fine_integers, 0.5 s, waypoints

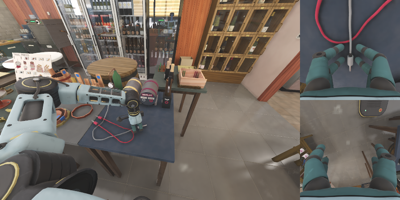R 384 -382 333, 0 0 -100, 0 100 0, 112, tips 19 -66 131, 19 66 131, -19 66 131, -19 -66 131. L 405 272 17, 0 0 -100, 67 75 1, 26, tips 19 21 131, 19 -21 131, -19 -21 131, -19 21 131. Base. Head 27 40. Camera 129 39 530, 68 35 -64, 45 -89 0
38443,-38166,33253,0,-31401,-1,11170,1859,-6586,13115,1857,6570,13121,-1857,6571,13121,-1857,-6570,13121,40538,27222,1665,11194,29353,84,2635,1862,2130,13077,1857,-2125,13089,-1857,-2122,13087,-1857,2095,13090,0,0,0,4717,6981

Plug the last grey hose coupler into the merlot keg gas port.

38401,-38226,33242,0,-31390,-8,11170,1859,-6583,13117,1857,6567,13123,-1857,6567,13123,-1857,-6567,13123,40564,27145,1260,11197,29329,98,1183,1862,1364,13076,1857,-1464,13089,-1857,-1428,13086,-1857,1190,13091,-2,-4,-2,4714,6981
